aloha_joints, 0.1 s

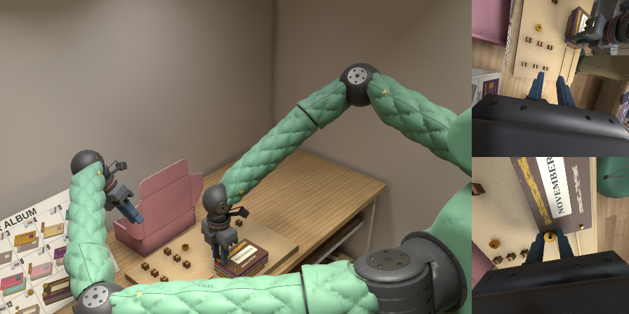R joints 108 -10 -128 86 -65 53 158, 689 283 903, 0 0 -100, -97 -23 0, 26. L joints 72 59 -66 79 -70 103 -45, 809 487 1048, -28 -45 -85, -86 -27 42, 26. Torso joints 715. Camera -368 818 1942, 75 -42 -51, -50 -87 -2
[1.265, 1.024, -1.153, 1.372, -1.215, 1.799, -0.794, 0.23, 1.884, -0.169, -2.226, 1.501, -1.140, 0.920, 2.758, 0.23, 0.715]

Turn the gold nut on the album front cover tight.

[1.265, 1.024, -1.153, 1.372, -1.214, 1.799, -0.794, 0.23, 1.887, -0.172, -2.232, 1.500, -1.132, 0.915, 2.807, 0.29, 0.715]
